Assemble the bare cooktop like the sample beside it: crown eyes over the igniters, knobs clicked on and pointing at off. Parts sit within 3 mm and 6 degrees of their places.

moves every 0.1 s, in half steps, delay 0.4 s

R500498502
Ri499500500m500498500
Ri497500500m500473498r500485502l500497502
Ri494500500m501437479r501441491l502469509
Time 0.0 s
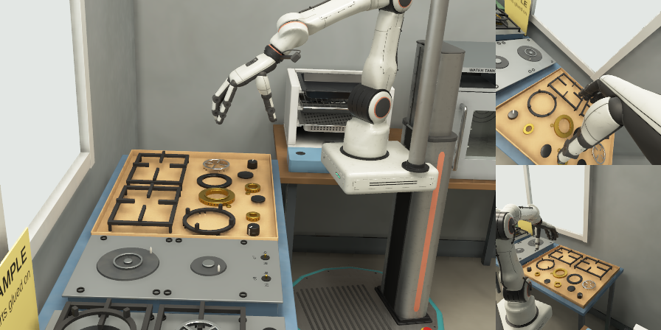C522 R505646694500600500401500483136t521485675i530648677m506649678r482650673l460647646e621560760

Ri493500499m502425446r502417458l509424494
Rm503448440r503433425l510416454
Rm502480460r502472437l506449436
Rr501496469l501488453
Rm500499491r501500493l500502480
Ri500501500r500500497l501502492
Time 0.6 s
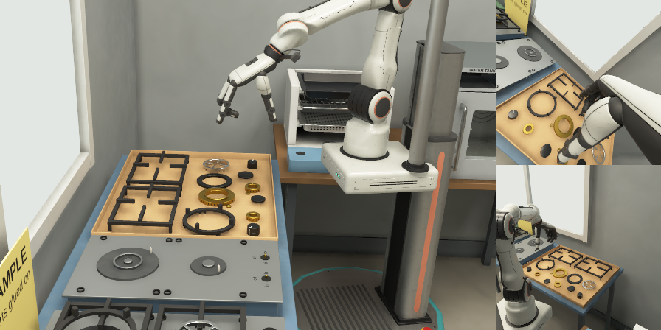C522 R504646694500600500401500483108t521484675i524647677m507582651r483585658l464605654e621560760

R502500500500498500500t500506501i500496500
R504500498500496500500t500511501i500490500
R506500496500494500500t500514501i500488500
R506500494500492500500t500513500i500489500
R505502492500488500500t500512500i500488500
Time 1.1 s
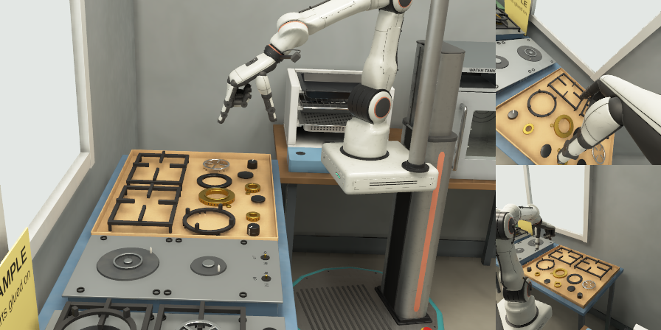C522 R504646694500600500401500483097t521484675i522643678m509562607r486557595l469555586e621560760

R507502489498486500500t500512500i500489500
R509504489498486500500t500512500i500489500
R511504489500484500500t500511500i500488494
R511506487500482500500t500509498i500488488
R511506485498482500500t500509492i501489480
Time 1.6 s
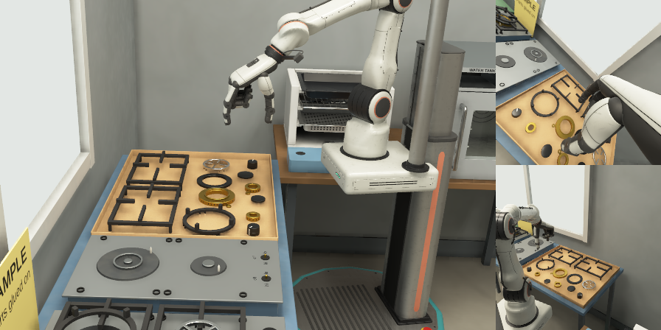C522 R506646692500600501403500476068t522504677i522625678m509562606r486557594l470556585e621560760

R511508485498482500500t500510484i501490485
R511508487498482500500t500506488i502490492
R509510487498484498500t500504491i501490499
R509512487498484498500t501507492i501489500
R511514487500482500500t502512494i501495500
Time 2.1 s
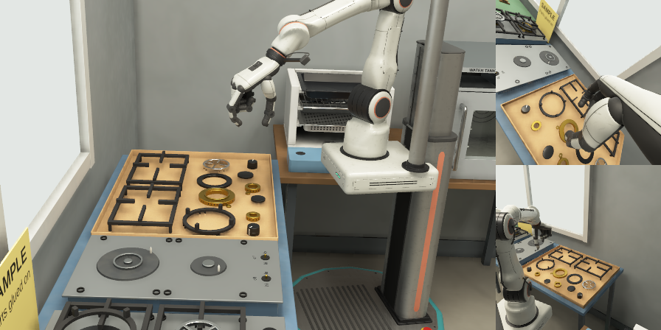C522 R508648688500600501408500461039t522522674i522604664m509562606r486557594l470556585e621560760

R511516487500482500500i501496499
R511516485498484500500t501507499
R509518487498484500500
R509518489498484500500
R509520491498486500500t501502500
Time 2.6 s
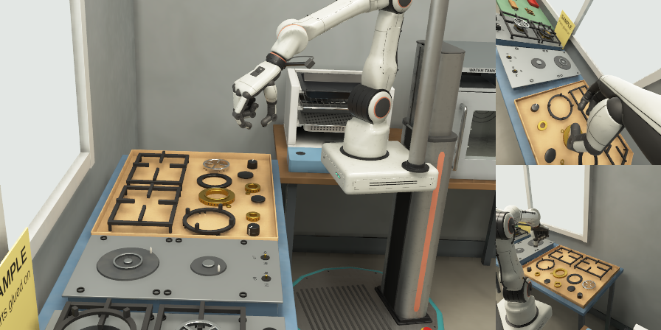C522 R511651684500600501416500446019t523535656i525589657m509561606r486557594l470556585e620560759

R507520491498490500500t501502500
R506516494498492498500t500503500
R504514496500492498500t500501499i500497499m500501499
R504510496500494500500t500507497i501491497m500500496r500501497l500500497
R504506498t500502499i500498499m500501500r501500500l500500499
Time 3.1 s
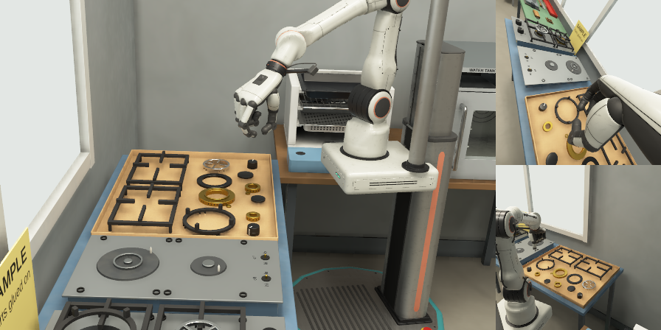C522 R514657680500600500425500434010t524543655i525588656m509561606r486557594l470556585e618560758

Rt500500501i499503501m500500502r500500501l500500501
R500500502
hold
hold
hold
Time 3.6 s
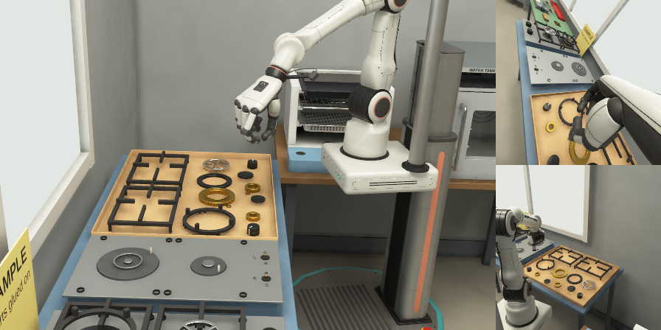C522 R515660678500600500429500429002t525549653i526582655m509561603r486557592l469556583e616559757

hold
R500498504
hold
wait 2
R502502502
R502508502e500510500
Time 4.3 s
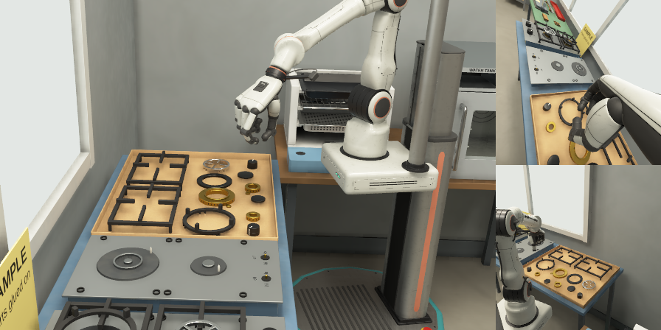C522 R515661678500600500429500429006t524547654i525587656m509562606r486557594l469556585e616559757

R500518502e500522500
R500528502e500534500
R500538502e500540500
R500546502e498542498
R500552502e496542498
R500548502e498540498
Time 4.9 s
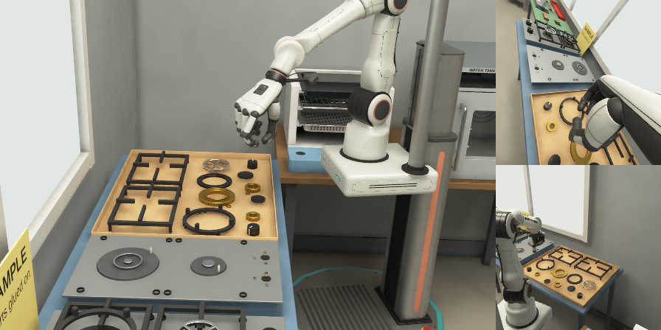C522 R515664679500600500429500429006t524547654i525587656m509562606r486557594l469556585e617562757

R502542502e500540500
R502536500e502540502
R500534500e502540500
R500538502e500540500
R500538502e500540500
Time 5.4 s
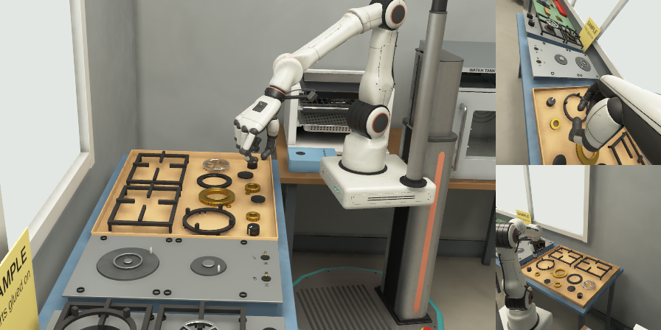C522 R515677679500600500429500429006t524547654i525587656m509562606r486557594l469556585e616573756

R500540502e500540500
R500538502e500540500
R500538502e500540500
R500536502e502540500
R500538502e502540500
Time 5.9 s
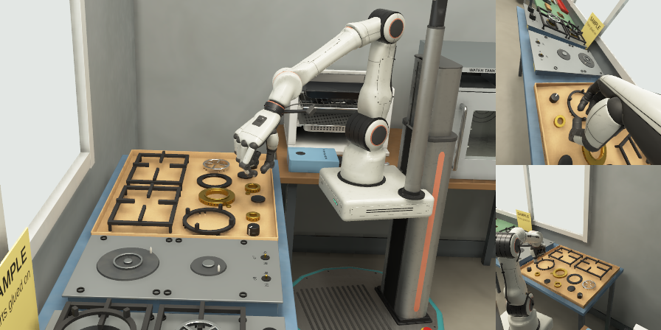C522 R515689678500600500429500429006t524547654i525587656m509562606r486557594l469556585e616586756

R502538502e500540500
R502538502e500540500
R500538500e500540500
R500538500e500540500
R500538502e500540500
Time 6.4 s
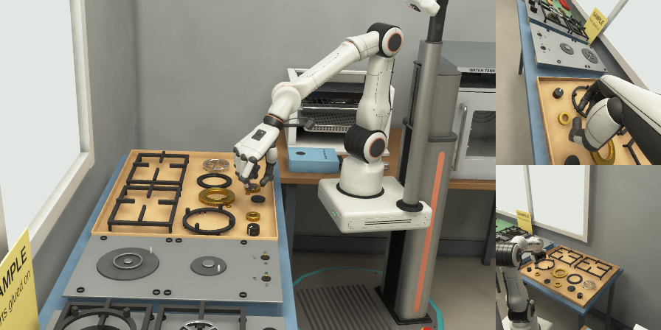C522 R515699679500600500429500429006t524547654i525587656m509562606r486557594l469556585e616595756

R500538502e500540500
R500536502e502540500
R500530502e504540502
R500520502e504534502
R500510502e502518502
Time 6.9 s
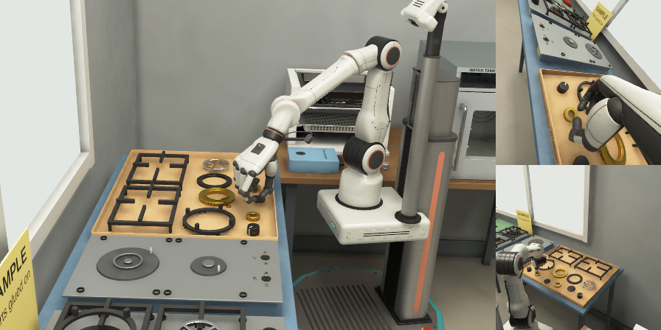C522 R515710679500600500429500429006t524547654i525587656m509562606r486557594l469556585e616606756

hold
hold
R500510498
R498518494500502500500
R498520496
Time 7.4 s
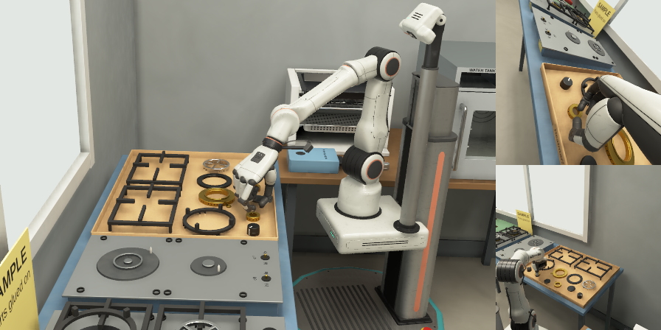C522 R515716679500600500429500429006t524547654i525587656m509562606r486557594l469556585e617615757

R500516500
R500510502
hold
Ri500501501
Rt500503500i501499501
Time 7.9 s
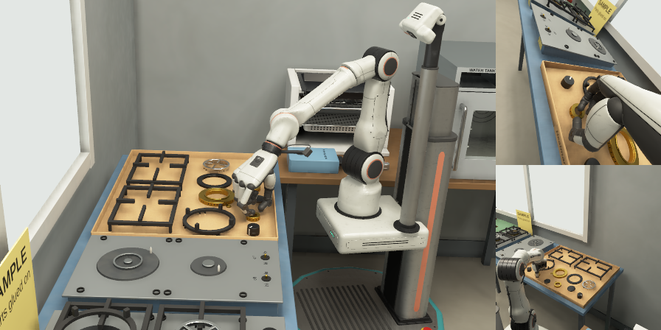C522 R515719678500600500429500430006t524547654i525587656m509562606r486557594l469556585e615615756

Rt500505500i501496501
Ri500496501
Rt500503500i500496501
Rt500503500i500496501
Rt500503500i500496500
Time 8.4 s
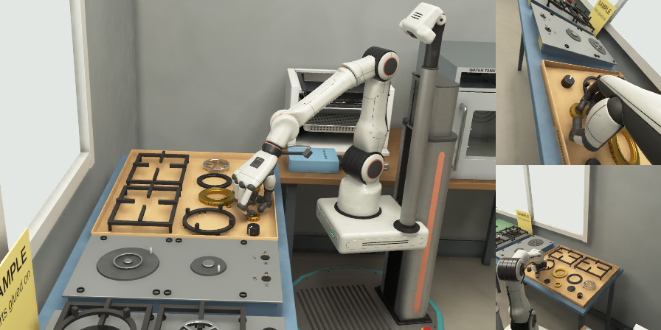C522 R514720678500600500429500430004t525548655i526586656m509562606r486557594l469556585e615615756

Rt500498500i500495500
Ri500495500
Rt500502499i500498499l501500499
Rt501506498i501498498m500500497r500500497l501500497
Ri501498498m500500496r500500496l501500496
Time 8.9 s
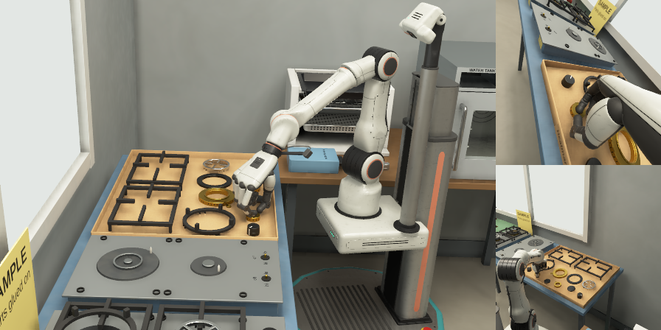C522 R515720678500600500429500430000t524553655i526579657m509561605r486557594l469556585e615615756

Rm500500495r500500496
Ri500496498m500500496r500501497l500501497
Rt500505498i500495497m500500496r500501497
Rt501506498m500501497r500501497l500501497
Ri501494497m500501497r500501497
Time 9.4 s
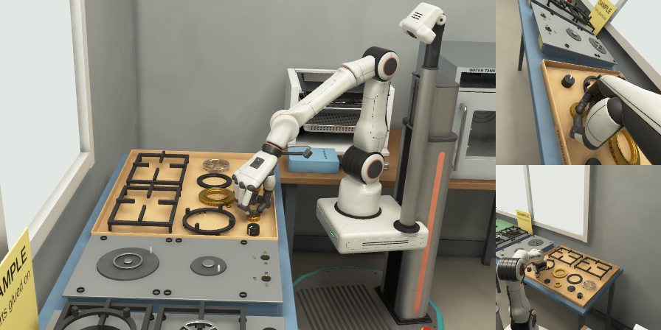C522 R515720678500600500429500430000t524552654i527578657m509562601r486557590l470556581e614615756

hold
Rt501507497i501493496m500500497r500501497l501501498
hold
R500496500t501509497i502491496m500500497r500501497l500501498
R500478500
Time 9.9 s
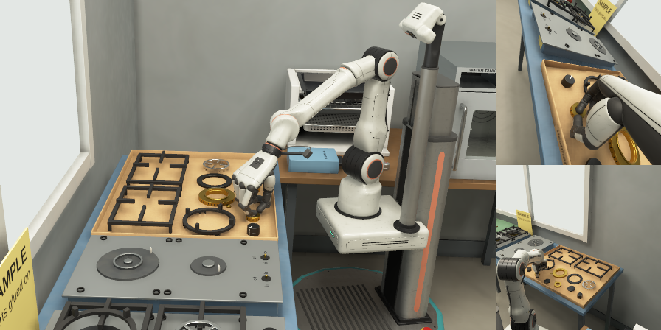C522 R515720678500600500429500430000t524553654i526578657m509563596r486558585l469557577e614615755

R500454502m500501497r499501497l500501498
R502432502t501507497i501492495m500501497r499501498l500501498
R502424502t501504498i501495496m500501497r500502498l500501498
R500436500t501505498i501494496
R500454500t501506497i501493495r500501499
R500478502t501507497i501492495
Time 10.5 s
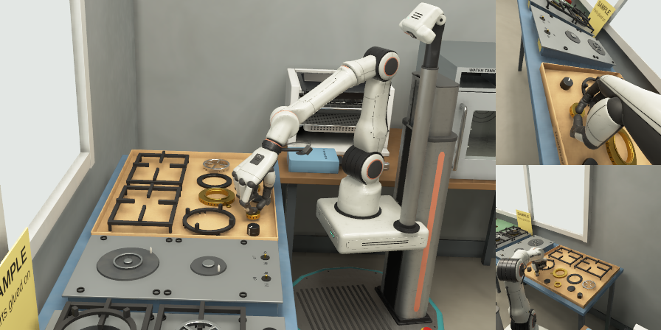C522 R515714678500600500428500430000t524553655i526578658m509563591r486560581l469559574e617615757

Rt501508496i502491494
Rt501509496i502490494
Ri502489494
Ri502490494
B502505500
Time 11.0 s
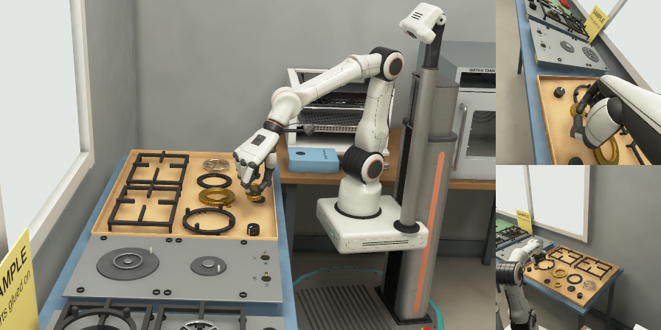C522 R515701678500600500428500430000t524553655i526579657m509564589r486561580l468560572e620615759

B507514500
R500500498 B512525500
B516534500
B519542500
B522548500
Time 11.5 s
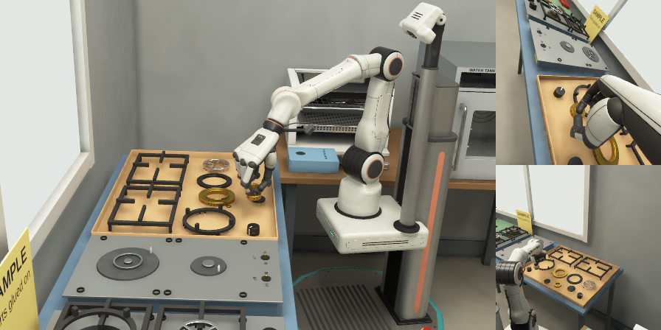C522 R515701677500600500428500430000t524553655i526579658m509564589r486561580l468560572e620615758

B525554499
B526557499
B527558500
B527558500
B527558500
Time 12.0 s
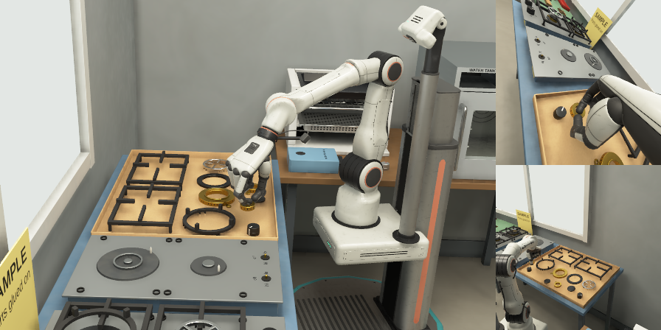C522 R508701653500600500428500430000t524553655i526579658m509564589r486561580l468560572e612615731

B525555500
B523550500
B520544499
B517536499
B512526500
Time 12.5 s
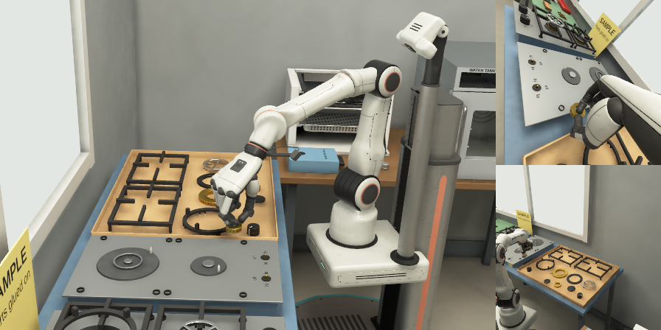C522 R500701622500600500428500430000t524553655i526579658m509564589r486561580l468560572e605615703

B508517500
hold
hold
hold
hold
